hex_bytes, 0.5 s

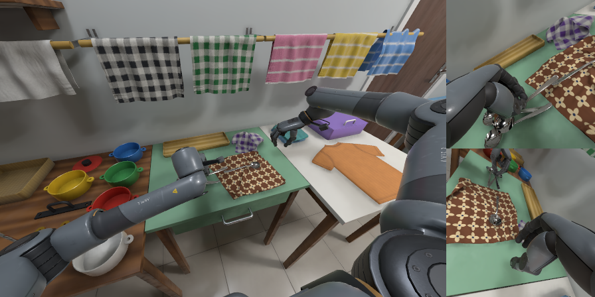R 273 440 560, -7 100 0, -98 -7 20, 30, tips 16 24 124, 26 70 125, 6 70 124, -13 40 67. L -69 477 410, 21 98 6, 26 1 -97, 0, tips 17 -45 121, 24 -55 123, 6 -52 122, -14 -43 56. Base. Head -17 40. Camera 1319, 0 64 77, 100 0 0

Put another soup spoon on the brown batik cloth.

800800800800800800B09800800800800800800800800800800800800AEE78387B7D98448ABFFF800800800800800800800800800800800800800800800800800
